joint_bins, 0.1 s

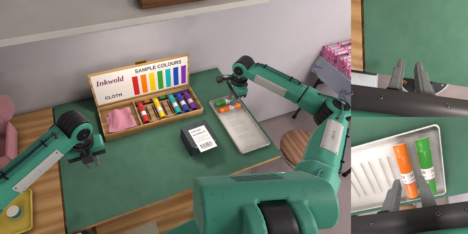R joints 81 64 -82 88 86 -90 -57, 612 -465 64, 0 1 -100, 99 -16 0, 30. L joints 88 49 -77 117 94 -101 63, 503 211 162, -1 0 -100, -8 -100 0, 18. Torso joints 526. Camera 42 160 913, 54 -31 -78, -44 -90 4

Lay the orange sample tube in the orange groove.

128 128 128 128 128 128 127 69 128 128 128 128 128 128 128 42 128
